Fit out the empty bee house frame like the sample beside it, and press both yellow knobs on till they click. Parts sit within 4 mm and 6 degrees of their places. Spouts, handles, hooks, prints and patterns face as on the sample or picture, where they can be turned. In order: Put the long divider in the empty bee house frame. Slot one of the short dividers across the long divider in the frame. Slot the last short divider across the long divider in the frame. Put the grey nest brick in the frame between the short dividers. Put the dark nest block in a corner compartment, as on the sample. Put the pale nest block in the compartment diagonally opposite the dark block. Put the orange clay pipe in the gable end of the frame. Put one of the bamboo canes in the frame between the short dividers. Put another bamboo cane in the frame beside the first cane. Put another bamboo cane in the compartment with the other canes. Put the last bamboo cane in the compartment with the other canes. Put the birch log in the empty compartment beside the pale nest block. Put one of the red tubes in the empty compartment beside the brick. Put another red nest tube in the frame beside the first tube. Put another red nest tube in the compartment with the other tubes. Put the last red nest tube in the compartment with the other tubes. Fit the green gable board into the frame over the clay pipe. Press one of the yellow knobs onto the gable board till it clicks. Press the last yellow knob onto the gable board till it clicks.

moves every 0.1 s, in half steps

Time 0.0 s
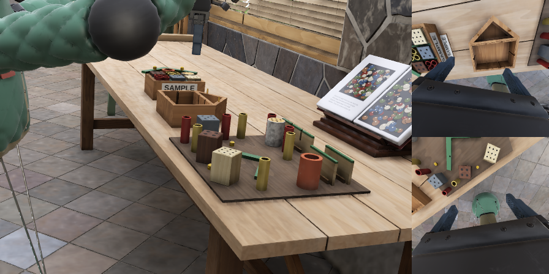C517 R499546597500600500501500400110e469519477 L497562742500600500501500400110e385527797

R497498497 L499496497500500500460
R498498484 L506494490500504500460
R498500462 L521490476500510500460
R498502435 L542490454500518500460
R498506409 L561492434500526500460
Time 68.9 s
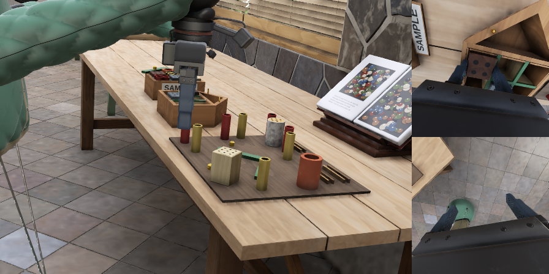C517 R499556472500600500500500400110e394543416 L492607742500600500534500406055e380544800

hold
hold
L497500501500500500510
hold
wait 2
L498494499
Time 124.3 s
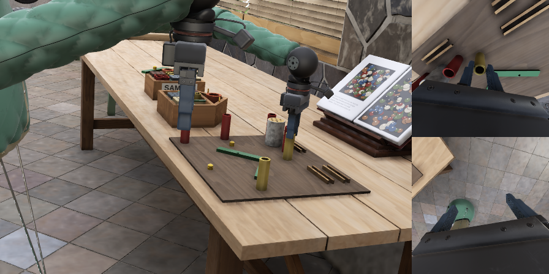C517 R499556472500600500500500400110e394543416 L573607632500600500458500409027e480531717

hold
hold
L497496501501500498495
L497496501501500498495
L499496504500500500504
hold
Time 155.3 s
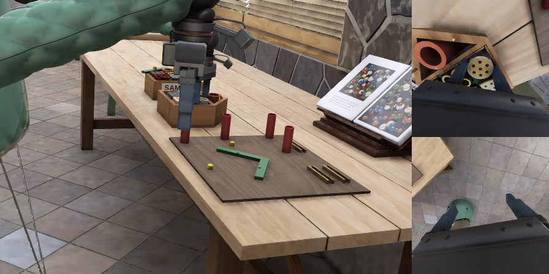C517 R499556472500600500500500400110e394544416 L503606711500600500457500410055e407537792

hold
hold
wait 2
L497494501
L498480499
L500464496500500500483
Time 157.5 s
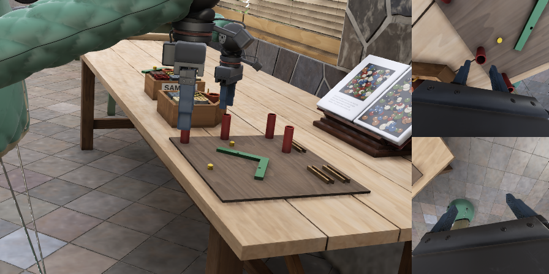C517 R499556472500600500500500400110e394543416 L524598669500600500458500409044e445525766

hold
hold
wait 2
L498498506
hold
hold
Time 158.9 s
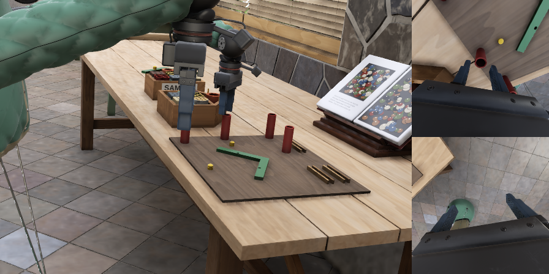C517 R499556472500600500500500400110e394543416 L524604668500600500458500409044e445528766

L497522501
L497514501e509504493
L499506502498498499500
hold
hold
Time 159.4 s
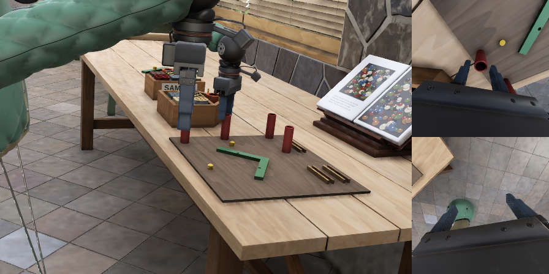C517 R499556472500600500500500400110e394543416 L524607669500600500459500409044e446529766

L497496501500500500495
hold
L497498501500500500495
L497498501500500500495
L499498502500500500495
L499498502500500500495
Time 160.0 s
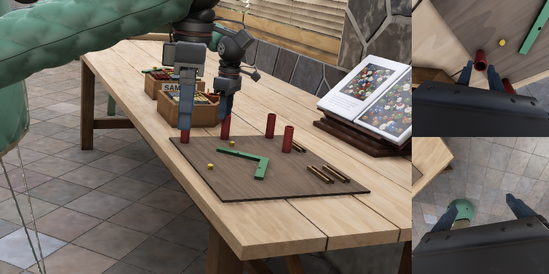C517 R499556472500600500500500400110e394543416 L524607668500600500459500409034e446529766

L497498503500500500495
L497498503500500500495
L497496501500500500495
hold
L499498502500500500495
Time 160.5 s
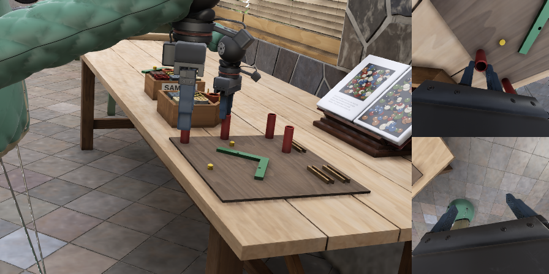C517 R499556472500600500500500400110e394543416 L524607668500600500459500409027e446529766

L499498502499500497495
L499498502499500497504
L497496501500500500500
hold
L497498501
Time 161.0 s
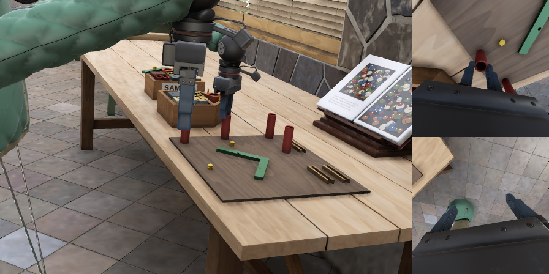C517 R499556472500600500500500400110e394543416 L524607668500600500459500409026e446529766

L499494504
L496476505
L495452507
L487426516e487476506
L478410532e472470517
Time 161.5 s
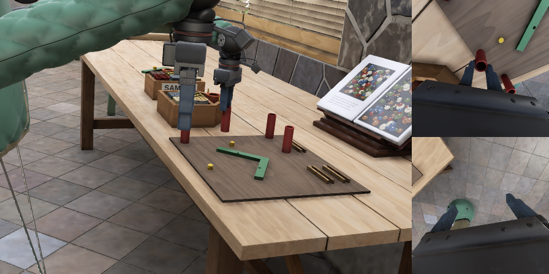C517 R499556472500600500500500400110e394543416 L523599670500600500459500409026e443526767

L463414554e452476533
L451430573
L441452588
L437472593
L435488597e415522556
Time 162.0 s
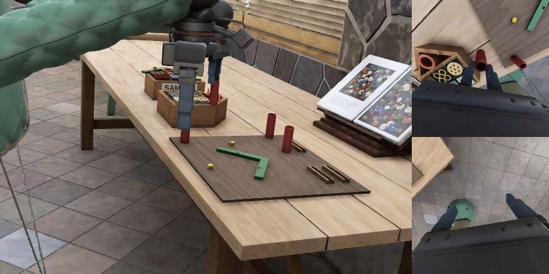C517 R499556472500600500500500400110e394543416 L511583688501600500459500409026e424525781

L435494597500502500500
L436496595
L435498597
L435498597
L435498597
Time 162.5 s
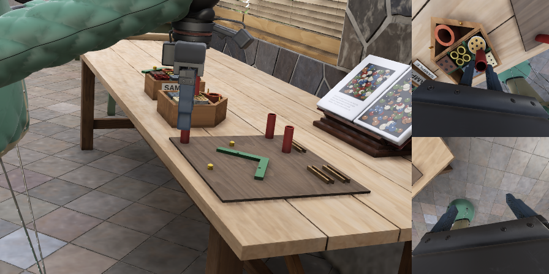C517 R499556472500600500500500400110e394544416 L495583712501600500458500409026e398535795

L437498593e411538529
L440498584e417534523
L451500569
L463500554
L477502536
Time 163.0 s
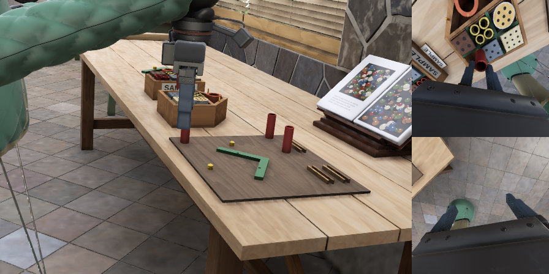C517 R499556472500600500500500400110e394543416 L481583732501600499458500409026e376545801

L485504522
L492502510
hold
hold
L498498499
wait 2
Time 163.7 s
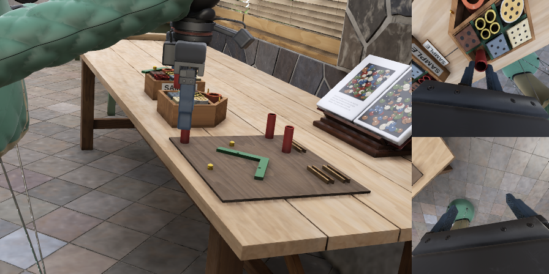C517 R499556472500600500500500400110e395543416 L479584736501600500458500409026e373547801

hold
hold
L497498497
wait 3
L498502499499500502500
L500506500499502504500
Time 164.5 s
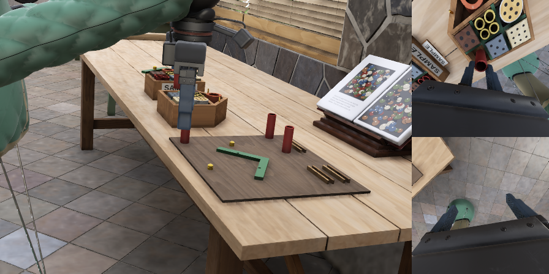C517 R499556472500600500500500400110e395543416 L479584735500600500458500409026e373546801

L499512502
L497516501500500500500
L497516501
L498516499
L498522499
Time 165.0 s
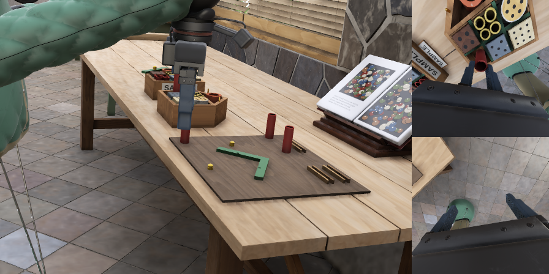C517 R499556472500600500500500400110e395543416 L480588735499600499458499409026e373547801

L498530499
L500542500
L501554498
L501556498
L500550500
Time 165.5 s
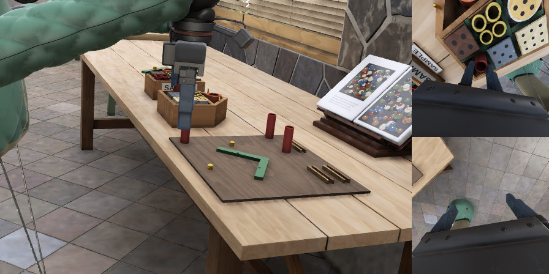C517 R499556472500600500500500400110e395543416 L480600735499600499458499409026e373549801

L500538500
L498524499
hold
L498500499
hold
hold
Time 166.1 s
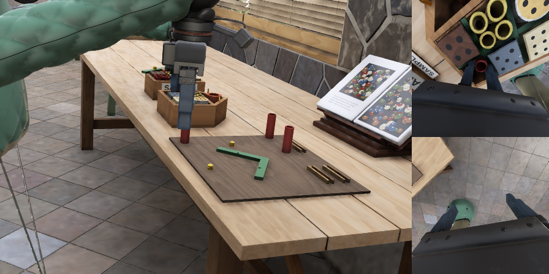C517 R499556472500600500500500400110e395543416 L480607735499600499457499409026e373550801

L497498501500500500510
L497498501500500500505
hold
hold
L498494499
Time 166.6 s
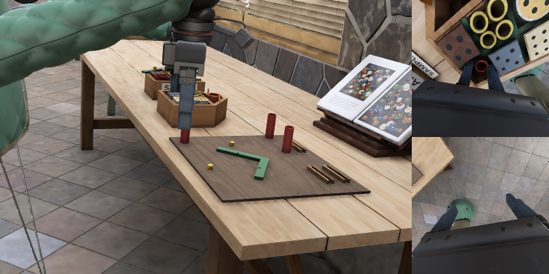C517 R499556472500600500500500400110e395543416 L480607735499600499457499409031e373550801

L498478499
L500462494
L502456473
L506462448500500500513e549470490
L511474420e571460485
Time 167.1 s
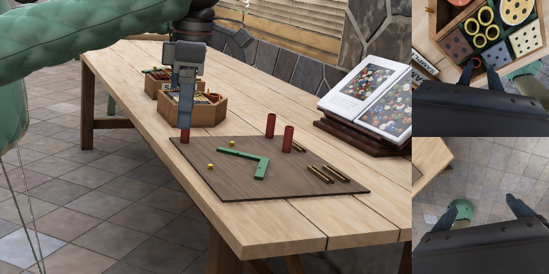C517 R499556472500600500500500400110e395543416 L481599730499600499457499410031e377547801

L514484400e585456481
L514494391
L514494389
L514496391
L514498391e603460459
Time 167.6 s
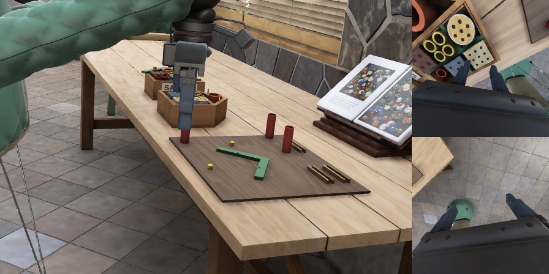C517 R499556472500600500500500400110e395544416 L485597703499600500458499409044e399537795

L513498393501500498500e603458453
L516496392e605462448
L516498392e606468441
L516498390498498499500e603466438
L515498394e598470434
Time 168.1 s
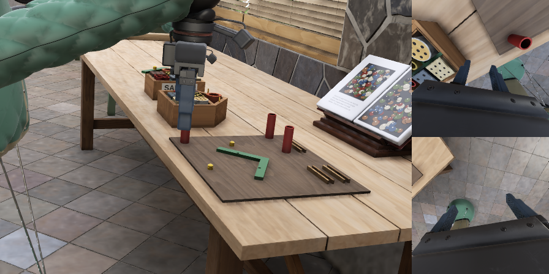C517 R499556472500600500500500400110e394543416 L490598674500600500458500409044e424527781

L514496396e596474429
L511498408e585482433
L509500424e568486443
L504502448
L501504470
